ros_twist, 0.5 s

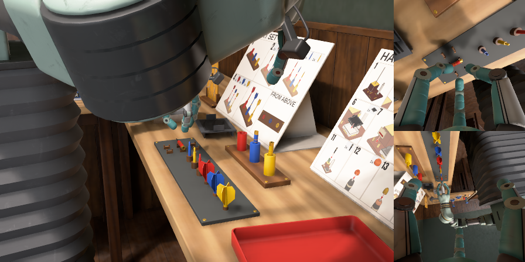R 380 -319 1087, -13 72 -68, -80 33 50, 142, tips 0 -82 147, 71 41 147, -71 41 147. L 468 35 860, 1 -1 -100, -16 -99 1, 27, tips 0 22 147, 19 -11 146, -19 -11 147. Base. Camera 82 -823 1164, 42 85 -32, 89 -45 -1

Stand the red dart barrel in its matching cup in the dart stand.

right_twist: {linear: {x: 0.000, y: 0.001, z: 0.000}, angular: {x: 0.00, y: 0.00, z: 0.00}}
right_gripper: {position: 0.142}
right_thumb: {thumb_x: 0.000, thumb_y: 0.000, thumb_z: 0.000}
right_index: {index_x: 0.000, index_y: 0.000, index_z: 0.000}
right_middle: {middle_x: 0.000, middle_y: 0.000, middle_z: 0.000}
left_twist: {linear: {x: 0.000, y: 0.001, z: -0.001}, angular: {x: 0.02, y: 0.01, z: -0.01}}
left_gripper: {position: 0.027}
left_thumb: {thumb_x: 0.000, thumb_y: 0.000, thumb_z: 0.000}
left_index: {index_x: 0.000, index_y: 0.000, index_z: 0.000}
left_middle: {middle_x: 0.000, middle_y: 0.000, middle_z: 0.000}
cmd_vel: {linear: {x: 0.000, y: 0.000}, angular: {z: 0.000}}
